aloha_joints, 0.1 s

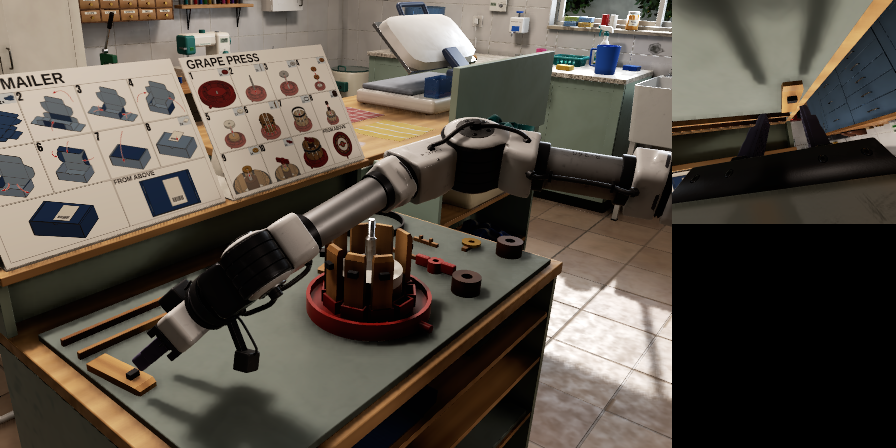R joints -13 96 -106 72 -126 62 80, 812 509 947, 67 22 -70, -33 94 -1, 44. Torso joints 676. Base. Camera 182 882 1412, 60 -71 -37, -76 -65 2
[-0.230, 1.669, -1.853, 1.249, -2.192, 1.090, 1.402, 0.40, 0.676, 0.000, 0.000, 0.000]

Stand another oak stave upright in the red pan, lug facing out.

[-0.359, 1.635, -1.909, 1.114, -2.342, 1.163, 1.608, 0.40, 0.676, 0.000, 0.000, 0.000]
